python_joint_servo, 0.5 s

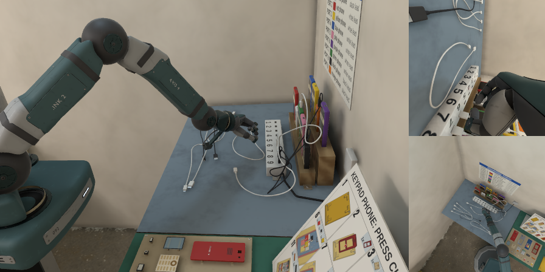R joints -45 49 96 -28 -61, 574 489 80, 78 4 -62, 0 100 7, 4, tips 18 33 106, 18 61 108, 6 43 74. Torso joints 624. Base. Camera 601 -485 606, -19 87 -46, 98 16 -11
arm.servo_j([-0.792, 0.852, 1.679, -0.491, -1.063])
arm.gripper.move(0.004)
arm.move_thumb(0.018, 0.033, 0.106)
arm.move_index(0.018, 0.061, 0.108)
arm.move_middle(0.006, 0.043, 0.074)
torso.move(0.624)
base.move(0.000, 0.000, 0.000)

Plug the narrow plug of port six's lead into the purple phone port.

arm.servo_j([-0.736, 0.746, 1.814, -0.289, -0.452])
arm.move_thumb(0.017, 0.033, 0.106)
